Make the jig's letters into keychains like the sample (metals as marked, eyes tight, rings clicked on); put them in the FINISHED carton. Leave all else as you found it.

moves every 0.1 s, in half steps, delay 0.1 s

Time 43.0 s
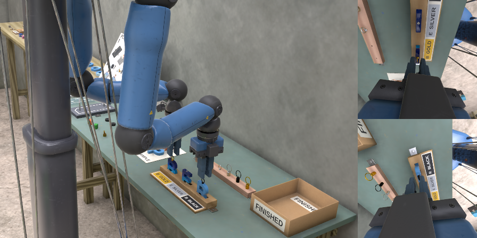C523 R531698594500600500415500447014e480637533 L505697630500600500409500458014e425639633

R522502518500464500500
R522502518500464500500
R522502518500464500500
R522502518500464500500
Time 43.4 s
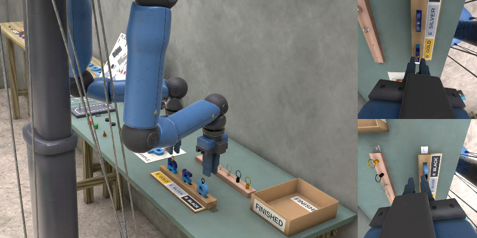C523 R536698598500600500433500426040e484638538 L505697630500600500409500458014e425639634

R522502518500464500500
R522502518500464500500
R522502518500464500500
R522502518500466500500
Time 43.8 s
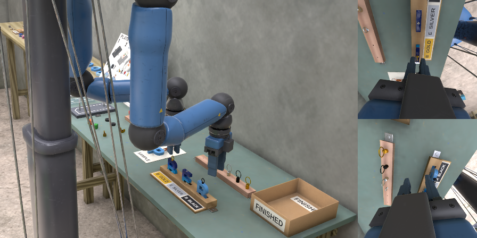C523 R541699602500600500453500412040e488639543 L505697630500600500409500458014e425639633

R522502518500466500500
R524502518500464500500
R523502516500464500500
R522502518500464498500
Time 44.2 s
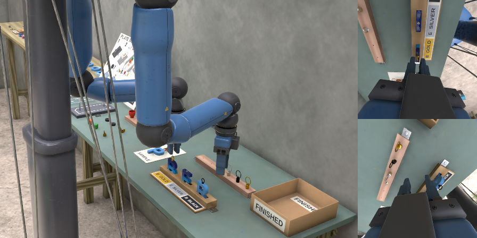C523 R547699606499600500482500402040e493639548 L505697630500600500409500458014e425639633

R522502518500464498500
R522502518500464500500
R523502516500466500500
R522502518500466500500
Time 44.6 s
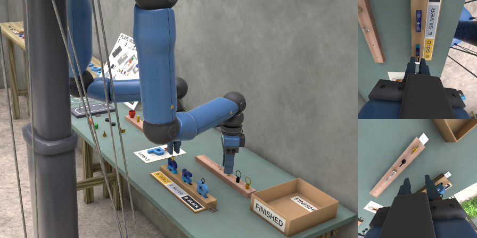C523 R552700610500600500509500400040e497638552 L505697630500600500409500458014e425639633

R522502518500464500500
R522502518500464500500
R522502518500464500500
R521502516500466500500
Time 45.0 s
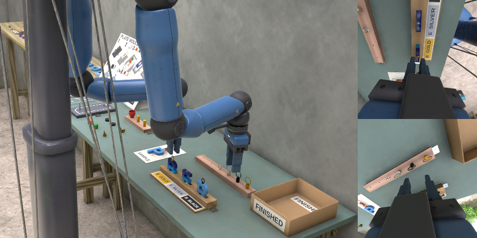C523 R556701614500600500533500406040e501637557 L505697630500600500409500458014e425639633

R521502516500468500500
R517502514500474500500
R511500509500482500500
R506500505
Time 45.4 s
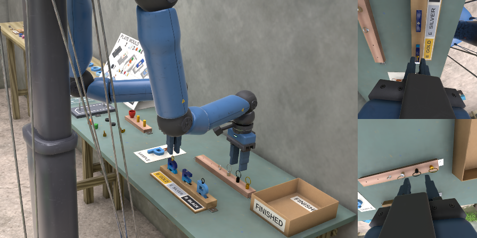C523 R560701617500600500553500415040e505636560 L505697630500600500409500458014e425639633

R502500502502498500500
R500498500
R500498498500500500500
hold
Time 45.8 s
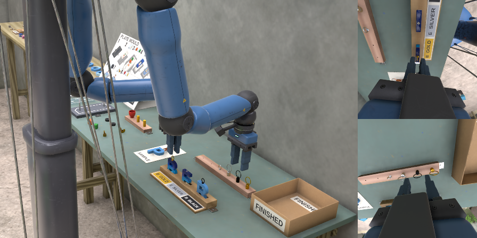C523 R561701617500600500555500417040e505636560 L505697630500600500409500458014e425639633

hold
hold
R498510500
R498520500
R498530500
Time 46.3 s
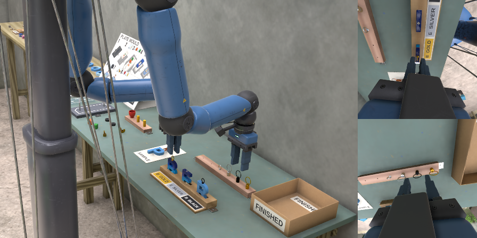C523 R561703617500600500555500417040e505636560 L505697630500600500409500458014e425639633

R500536500
R500530500
R500518500
hold
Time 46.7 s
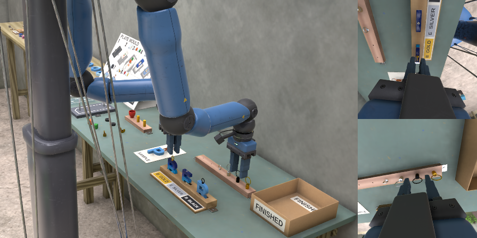C523 R561709617500600500555500417040e506636561 L505697630500600500409500458014e425639633

hold
R498500500500500500460
hold
R500500500
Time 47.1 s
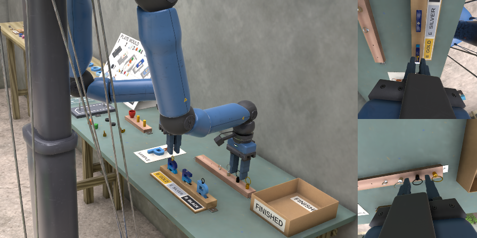C523 R561710617500600500555500417040e506636561 L505697630500600500409500458014e425639633

hold
hold
hold
hold
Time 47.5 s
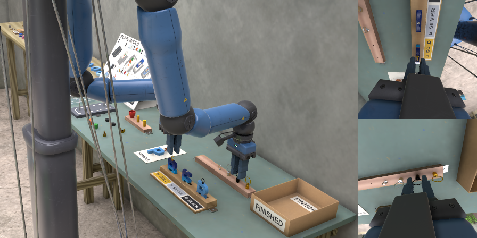C523 R561710617500600500555500417025e506636561 L505697630500600500409500458014e425639633

hold
R500488500
R500472500
R498450498
R496434496
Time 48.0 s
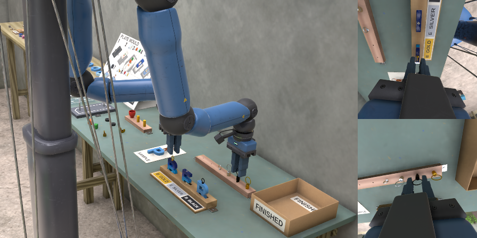C523 R561706617500600500555500417025e505636560 L505697630500600500409500458014e425639633

R489432491
R479440484 L500500500500500500504
R466456473 L508500501
R453470464 L520500504500498500500
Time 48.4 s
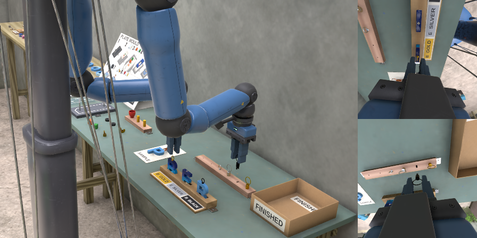C523 R556691613500600500555500417025e501637556 L505697630500600500409500458018e426639633

R436486450 L539502508500496500500
R423496441 L557504511500494500500
R421500439 L575506513500492500500
R429502443500500500500 L587506516500490500500
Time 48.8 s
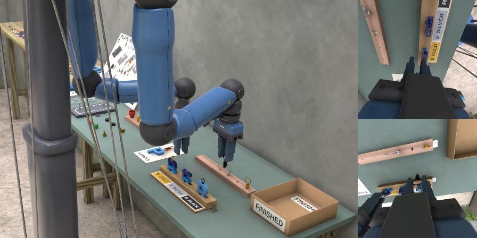C523 R540689601500600500555500417025e487639542 L517698632500600500411500454018e438638633

R442502455 L593506518500490500500
R457500466 L593506518500490500500
R472500477 L583506516500490498500
R481502486 L571506514500492498500
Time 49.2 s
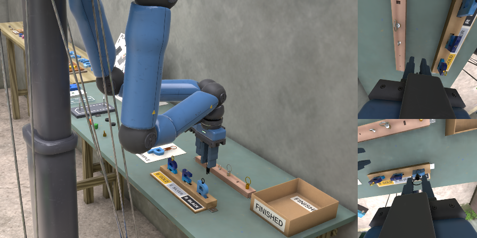C523 R531689593500600500555500417025e479637532 L535700636499600500414499448018e458634634

L555512511
L539516508500496500500
L522522504
L508526501
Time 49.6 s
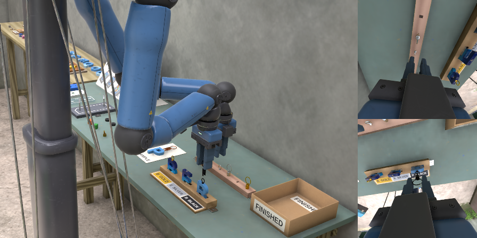C523 R529689592500600500555500417025e478637531 L546703638499600500417499445018e469629635

L502524500
L500516500
hold
hold
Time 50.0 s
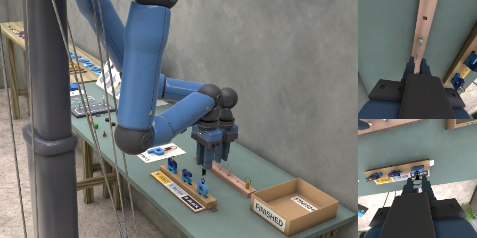C523 R529689592500600500555500417025e478637531 L547707638499600500416499445018e470629635

hold
hold
hold
R498506500 L500508500
R496514500 L500518500
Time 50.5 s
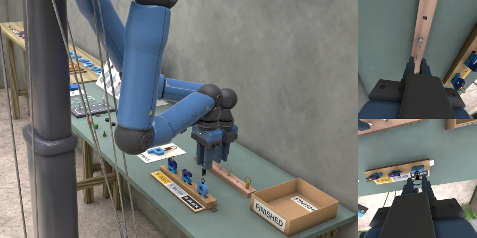C523 R529690592500600500555500417025e478637531 L547709638500600500416499445018e470629635

R498518500 L500526500
R500516500 L500530500
R500514500 L500524500
R500514500 L500514500500500498482
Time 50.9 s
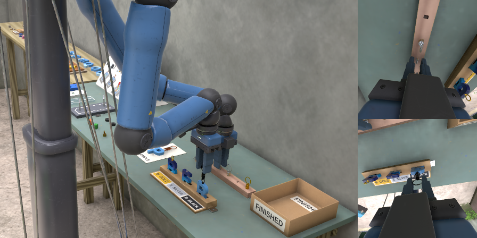C523 R529693592500600500555500417025e478637531 L547714638499600500416499445018e472627635

R500512498 L500506500
R498514498
L502500500
hold
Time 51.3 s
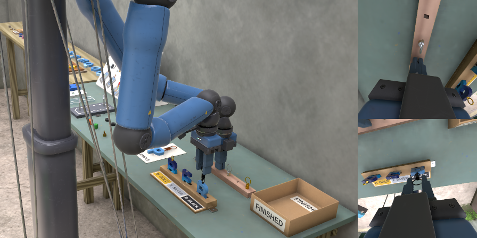C523 R529694593501600500555500417025e478637531 L547715638501600500416500445002e472627635

R500506498
R498496498
R498488498
R500482500
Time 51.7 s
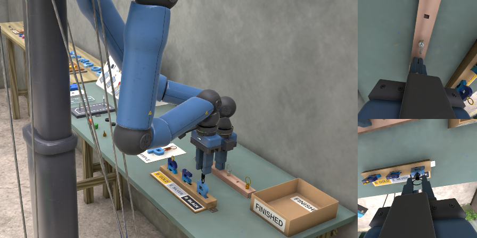C523 R529692592500600500555500417025e478637530 L547715638500600500416500445002e472628635

R500488500
hold
hold
R500488500
